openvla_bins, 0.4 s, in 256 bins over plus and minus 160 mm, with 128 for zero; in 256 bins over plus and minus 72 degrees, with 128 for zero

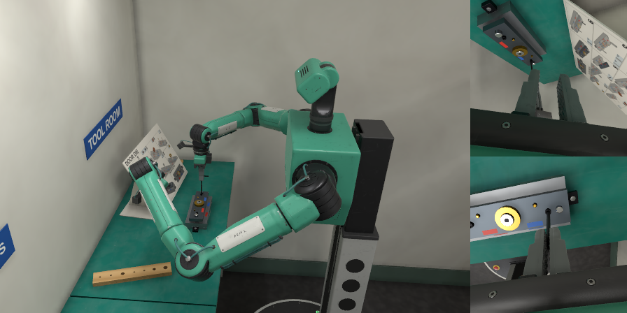R -147 90 1804, -2 89 46, 7 -46 88, 4. L -280 123 1566, 14 37 92, -81 -49 32, 22. Base. Camera 1071, 3 -89 -46

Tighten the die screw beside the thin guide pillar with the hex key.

128 127 128 128 136 133 0 128 128 128 128 128 128 50 128 128 128
